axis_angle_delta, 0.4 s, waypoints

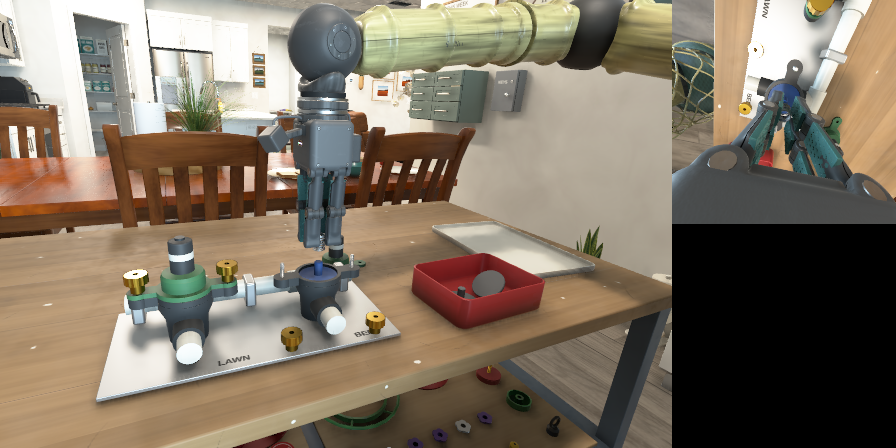R 637 169 936, 0 0 -100, 98 -19 0, 14. Camera 221 424 1105, 79 -53 -31, -55 -83 4

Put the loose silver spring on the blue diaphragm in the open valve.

position: 0.0 0.0 -1.0; rotation: -0.71 -0.23 -0.66 0.5; gripper: 1.1
